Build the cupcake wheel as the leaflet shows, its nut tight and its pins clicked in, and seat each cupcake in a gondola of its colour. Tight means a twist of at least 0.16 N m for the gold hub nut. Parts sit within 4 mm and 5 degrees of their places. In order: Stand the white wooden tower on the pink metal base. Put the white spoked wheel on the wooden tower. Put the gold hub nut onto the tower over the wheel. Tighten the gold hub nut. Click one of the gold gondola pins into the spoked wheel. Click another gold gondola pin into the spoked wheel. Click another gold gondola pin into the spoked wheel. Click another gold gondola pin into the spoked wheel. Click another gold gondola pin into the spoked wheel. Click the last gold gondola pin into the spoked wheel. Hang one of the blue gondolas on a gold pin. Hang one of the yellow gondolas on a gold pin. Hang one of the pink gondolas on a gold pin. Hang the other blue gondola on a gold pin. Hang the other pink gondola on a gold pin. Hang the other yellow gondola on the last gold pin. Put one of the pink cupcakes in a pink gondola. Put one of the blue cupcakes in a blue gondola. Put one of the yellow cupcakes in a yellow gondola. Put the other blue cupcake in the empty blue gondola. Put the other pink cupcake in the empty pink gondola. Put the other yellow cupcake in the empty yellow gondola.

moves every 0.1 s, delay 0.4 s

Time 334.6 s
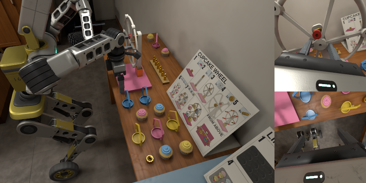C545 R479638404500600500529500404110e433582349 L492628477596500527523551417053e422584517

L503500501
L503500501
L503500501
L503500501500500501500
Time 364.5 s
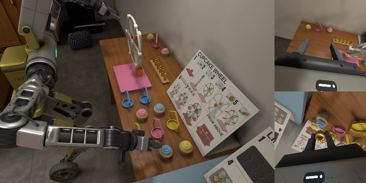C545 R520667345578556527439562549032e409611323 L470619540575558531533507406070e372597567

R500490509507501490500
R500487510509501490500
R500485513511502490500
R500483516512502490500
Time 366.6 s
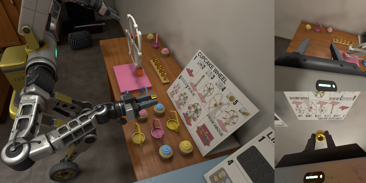C545 R517631382595493530471513595032e408638321 L470618540575558531533507406070e372597567

R492478538517499506500
R491478541517499506500
R489480544517499505500
R485483547516499505500
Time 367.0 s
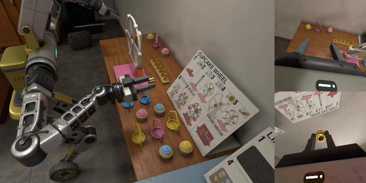C545 R515620397595493530470484594032e420631323 L470619540575558531533507406070e372597567

R483487548514499505500e539466532
R480492548512500504500e538464538
R478498548509500503500e537468544
R476505547505500503500e535473550
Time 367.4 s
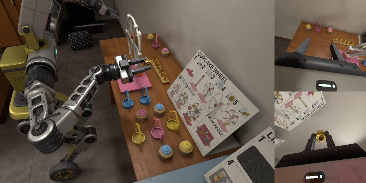C545 R510611417595493529471458586032e437619331 L470619540575558531533507406070e372597567

R474511545e532478555
R472517543499501501500e529484560
R472521541497501501500e525489564
R474522540496501500500e520494566
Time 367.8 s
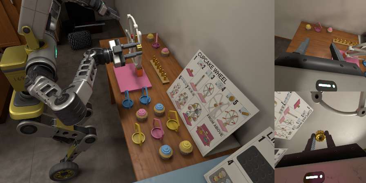C545 R501610435596494529473445579032e453605351 L470618540575558531533507406070e372597567

R477522540496501500500e514499566
R482521538497501501500
R488518534497500500500
R496514527497500500500
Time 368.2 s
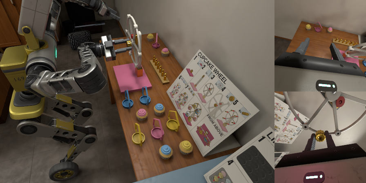C545 R489618454596497528475446581032e464600379 L470618540575558531533507406070e372597567

R504509521
R507505512
R506502505
R504500502
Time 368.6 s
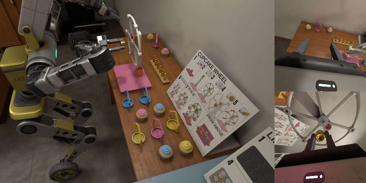C545 R482627470596498527476450583032e467602400 L470619540575558531533507406070e372597567

hold
R501500500
hold
hold
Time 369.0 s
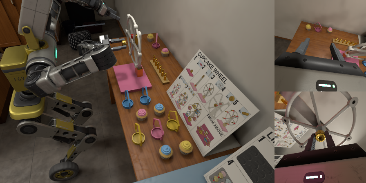C545 R484629475596499527476451584032e467603402 L470618540575558531533507406070e372597567

hold
R504500502
R509499503
R511499503499500501500
R510500503
R508500502
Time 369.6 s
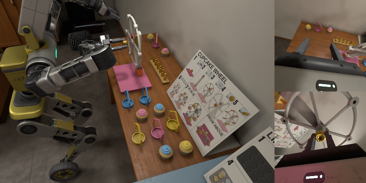C545 R485628475596499527476451584032e467604402 L470619540575558531533507406070e372597567

R507500501
R504500501
hold
hold
